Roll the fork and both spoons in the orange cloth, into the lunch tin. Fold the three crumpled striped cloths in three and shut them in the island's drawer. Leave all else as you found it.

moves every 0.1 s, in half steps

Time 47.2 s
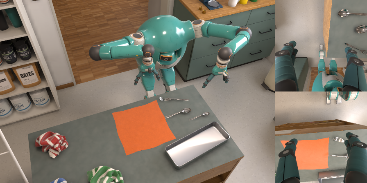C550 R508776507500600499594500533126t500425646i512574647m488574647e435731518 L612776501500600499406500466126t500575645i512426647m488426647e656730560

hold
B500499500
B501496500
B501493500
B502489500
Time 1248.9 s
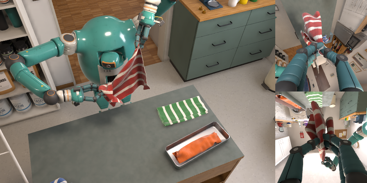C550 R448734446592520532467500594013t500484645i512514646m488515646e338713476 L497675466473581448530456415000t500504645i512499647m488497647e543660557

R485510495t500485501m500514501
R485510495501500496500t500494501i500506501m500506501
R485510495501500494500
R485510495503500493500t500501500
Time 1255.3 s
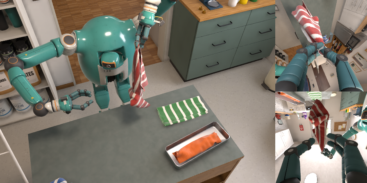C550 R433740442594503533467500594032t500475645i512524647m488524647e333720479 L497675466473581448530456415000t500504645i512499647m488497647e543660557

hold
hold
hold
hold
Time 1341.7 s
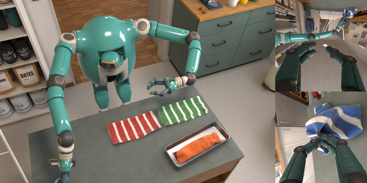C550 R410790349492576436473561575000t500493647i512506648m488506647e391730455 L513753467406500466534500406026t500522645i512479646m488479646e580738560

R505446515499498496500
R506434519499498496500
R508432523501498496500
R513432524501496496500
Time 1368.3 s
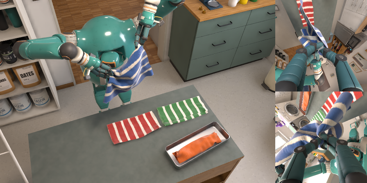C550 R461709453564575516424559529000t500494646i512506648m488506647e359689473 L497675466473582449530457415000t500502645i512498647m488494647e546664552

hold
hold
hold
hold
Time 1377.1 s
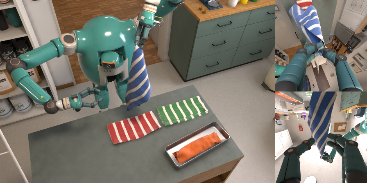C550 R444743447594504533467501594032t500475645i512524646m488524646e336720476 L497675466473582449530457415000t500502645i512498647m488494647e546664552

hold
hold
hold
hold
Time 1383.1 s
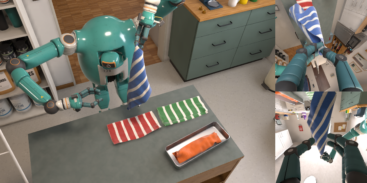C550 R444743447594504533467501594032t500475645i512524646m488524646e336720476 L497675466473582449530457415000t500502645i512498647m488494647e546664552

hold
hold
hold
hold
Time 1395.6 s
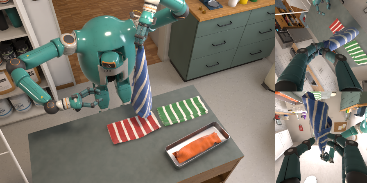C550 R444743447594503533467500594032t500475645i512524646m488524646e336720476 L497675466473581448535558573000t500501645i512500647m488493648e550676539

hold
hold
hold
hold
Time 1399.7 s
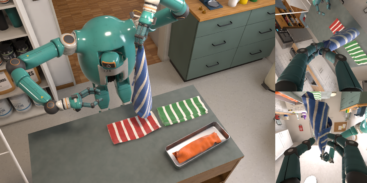C550 R444743447594503533467500594032t500475645i512524646m488524646e336720476 L497675466473581448535558573000t500501645i512500647m488493648e550676539

hold
hold
hold
hold
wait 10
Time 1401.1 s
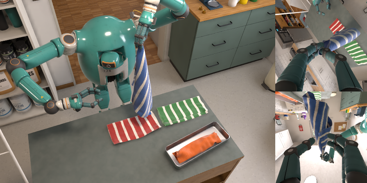C550 R444743447594503533467500594032t500475645i512524646m488524646e336720476 L497675466473581448535558573000t500501645i512500647m488493648e550676539

hold
hold
hold
hold
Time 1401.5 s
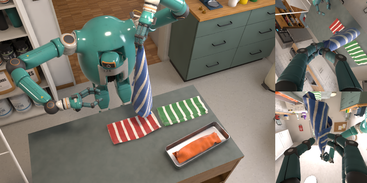C550 R444743447594503533467500594032t500475645i512524646m488524646e336720476 L497675466473581448535558573000t500501645i512500647m488493648e550676539

hold
hold
hold
hold
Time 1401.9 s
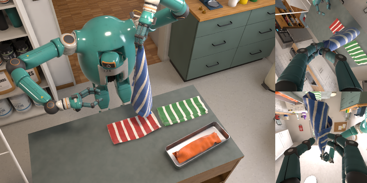C550 R444743447594503533467500594032t500475645i512524646m488524646e336720476 L497675466473581448535558573000t500501645i512500647m488493648e550676539

hold
hold
hold
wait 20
R509510517503500493500e500502500
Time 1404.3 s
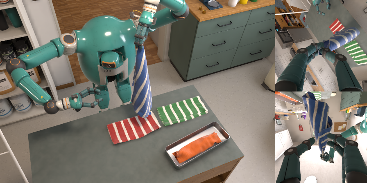C550 R444743447594503533467500594032t500475645i512524646m488524646e336720476 L497675466473581448535558573000t500501645i512500647m488493648e550676539

R519518533506500487500
R524520540507500482500
R524520538505502483500
R526518538505502483500
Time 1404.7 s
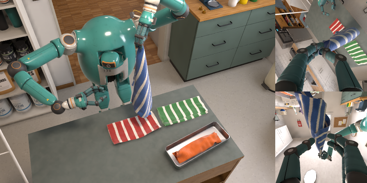C550 R449747455594491533467500594032t500475645i512524646m488524646e336725475 L497675466473581448535558573000t500501645i512500647m488493648e550676539

R525518536507500482500
R527518535507500482500
R529516535507500482500
R531514533507500482500
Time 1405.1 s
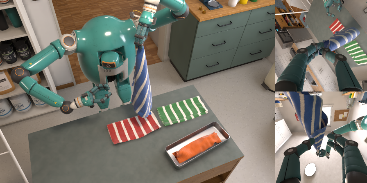C550 R455750463592477532467500594032t500475645i512524646m488524646e339734473 L497675466473581448535558573000t500501645i512500647m488493648e550676539

R533514532506500480500
R535514532506500480500
R537514532505500483500e530552488
R536514530505502483500e533552490
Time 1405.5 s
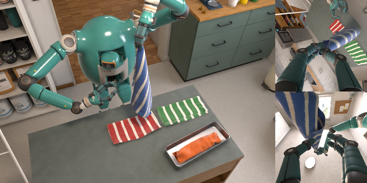C550 R462753470588463531467500594032t500475645i512524646m488524646e344746471 L497675466473581448535558573000t500501645i512500647m488493648e550676539

R538512529507502482500
R538510529507500482500
R539506525505500483500
R539504523505500485500
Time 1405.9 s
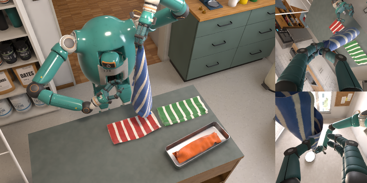C550 R471754476582450529467500594032t500475645i512524646m488524646e353759470 L497675466473581448535558573000t500501645i512500647m488493648e550676539

R541498521506500487500
R540490519504500489500
R540484517502500491500e542524494
R542480516502500491500e542520494
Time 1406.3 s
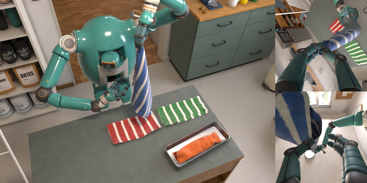C550 R479752481577442527467500594032t500475645i512524646m488524646e362767469 L497675466473581448535558573000t500501645i512500647m488493648e550676539

R540478515503500493500e540520496
R524484508503500495500e522512498
hold
hold
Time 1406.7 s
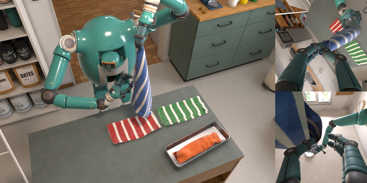C550 R485749483574439526467500594032t500475645i512524646m488524646e368770469 L497675466473581448535558573000t500501645i512500647m488493648e550676539

R498500500 L498498500
hold
hold
hold
R511494504
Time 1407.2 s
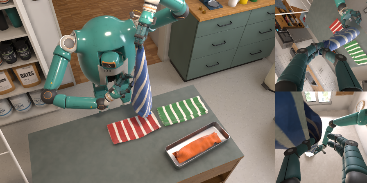C550 R485749483574439526467500594032t500475645i512524646m488524646e367770469 L497675466473581448535558573000t500501645i512500647m488493648e550676539

R522486508
R524482508
R522482506
R517480505
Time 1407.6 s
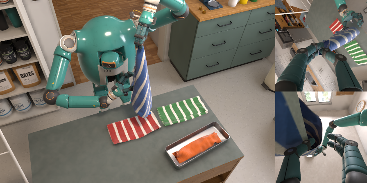C550 R489746484574439526467500594032t500475645i512524646m488524646e371771468 L497675466473581448535558573000t500501645i512500647m488493648e550676539

R515478503
R513476504
R513474502
R510472500
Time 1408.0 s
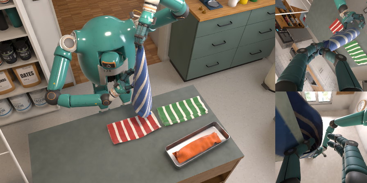C550 R492740485574439526467500594032t500475645i512524646m488524646e374770467 L497675466473581448535558573000t500501645i512500647m488493648e550676539

R508474498e507488493
R504484499e503490495
Re502496498
hold
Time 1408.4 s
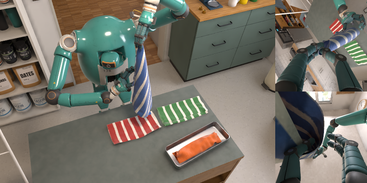C550 R493737485574439526467500594032t500475645i512524646m488524646e375768466 L497675466473581448535558573000t500501645i512500647m488493648e550676539

hold
hold
hold
hold
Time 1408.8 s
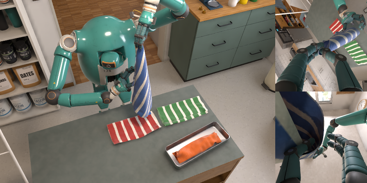C550 R493737485574439526467500594032t500475645i512524646m488524646e375768466 L497675466473581448535558573000t500501645i512500647m488493648e550676539

R493496497t500504500i500496500m500497500
R487492496498500502500i500495500m500496500
R485492495t500504500m500496500
R483490495498500502500t500504500i500495500m500496500 L500500500
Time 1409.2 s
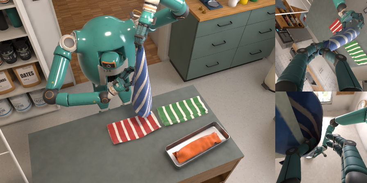C550 R491735484575440527467500594024t500479645i512520646m488520646e372767466 L497675466473581448535558573000t500501645i512500647m488493648e550676539

R483490495t500504500i500495500m500496500
R485492495500500502500t500504500m500496500
R485492495498500502500t500502500i500499500m500499500
R485492495498500502500t500510497i500493498m500493498
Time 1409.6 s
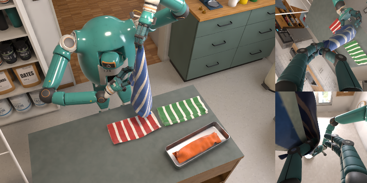C550 R487733483576442527467501594016t500483645i512516646m488517646e368764466 L497675466473581448535558573000t500501645i512500647m488493648e550676539

R485492495499500504500t500503499i500497499m500498499
R485492495t500511496i500491497m500491497
R484492493498500502500t500496502i500503501m500501501
R484492493499500504500m500502502
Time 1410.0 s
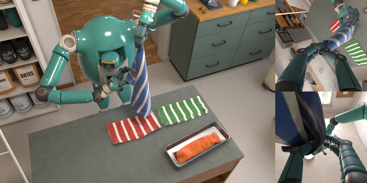C550 R484732481578444528467500594006t500489644i512511645m488512645e364760466 L497675466473581448535558573000t500501645i512500647m488493648e550676539

R484492491499500504500i500505502
R484494491499500504500
R484494491e483474497
R486494492498500502500e485476499
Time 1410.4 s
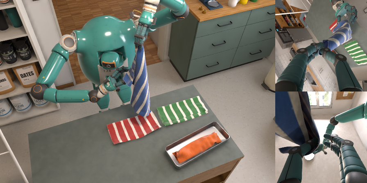C550 R480731479580446528467500594013t500484646i512515647m488515647e359755465 L497675466473581448535558573000t500501645i512500647m488493648e550676539

R491496496
hold
hold
hold
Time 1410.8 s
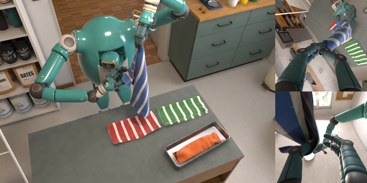C550 R480730479580447528467500594013t500484646i512515647m488515647e358754465 L497675466473581448535558573000t500501645i512500647m488493648e550676539

hold
hold
hold
hold
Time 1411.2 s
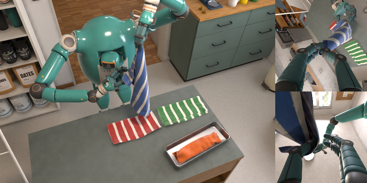C550 R480730479580447528467500594013t500484646i512515647m488515647e358754465 L497675466473581448535558573000t500501645i512500647m488493648e550676539

hold
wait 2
R495498493498494502500
R489498486499490504500
R488498482499490506500
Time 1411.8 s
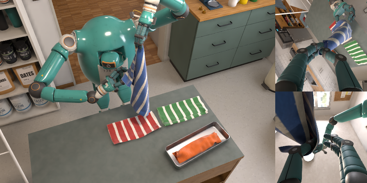C550 R478730478580448531464501593014t500484646i512515647m488515647e358750465 L497675466473581448535558573000t500501645i512500647m488493648e550676539

R489498484499488506500
R489496484497488505500
R488496482497488505500
R490496482497488505500
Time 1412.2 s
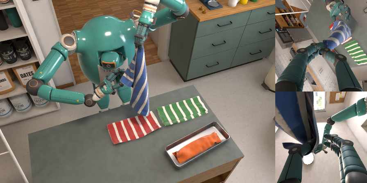C550 R476729474579452539456500590014t500484646i512515647m488515647e357744463 L497675466473581448535558573000t500501645i512500647m488493648e550676539

R492498481497488507500
R492498481497488507500
R492498481497488505500
R494496481495488505500
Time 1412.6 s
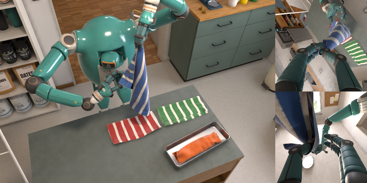C550 R474729470577457547448500585014t500484646i512515647m488515647e359738462 L497675466473581448535558573000t500501645i512500647m488493648e550676539

R494498481495488507500
R494496479497486507500
R496498480497488507500
R498498488
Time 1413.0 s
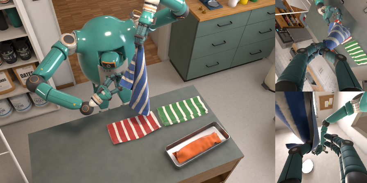C550 R473729466574462556440500580014t500484646i512515647m488515647e362734460 L497675466473581448535558573000t500501645i512500647m488493648e550676539

R499500496498498500500
R500500500
hold
hold
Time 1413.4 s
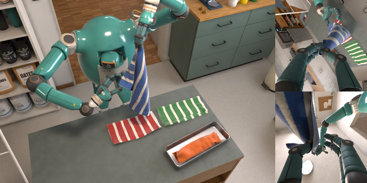C550 R473729465574463557439500579014t500484646i512515647m488515647e362734460 L497675466473581448535558573000t500501645i512500647m488493648e550676539

hold
hold
hold
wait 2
Rt500505500i500495500m500495500
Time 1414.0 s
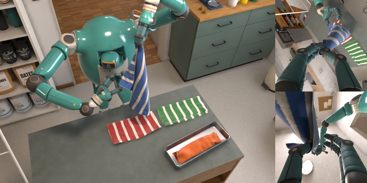C550 R473729465574463557439500579012t500485646i512514647m488514647e362734460 L497675466473581448535558573000t500501645i512500647m488493648e550676539

hold
Rt500505500i500495500m500494500
Rt500505500i500495500m500494500
Rt500505500i500495500m500494500
